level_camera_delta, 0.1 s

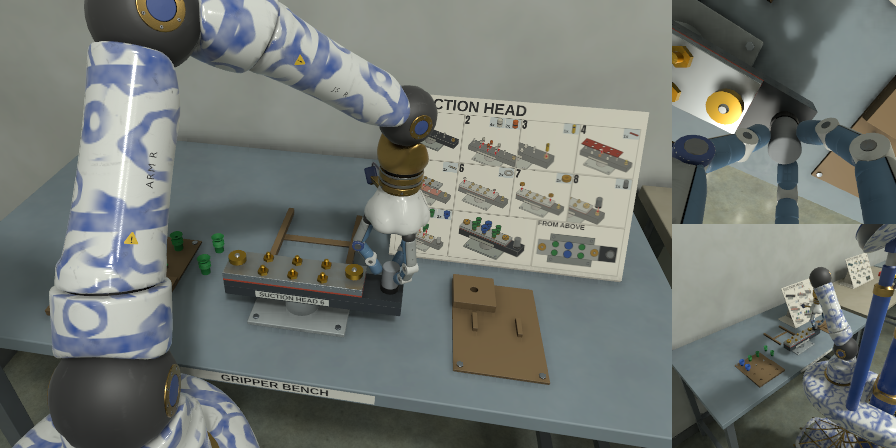R 93 531 611, 0 100 0, 99 0 -15, 26, tips 0 -21 146, 21 8 146, -15 13 146. Base. Camera 1494, 1 59 81, 100 -1 0

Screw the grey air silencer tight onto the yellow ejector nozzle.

R500489500500500500506t500497500i502502500m497501500
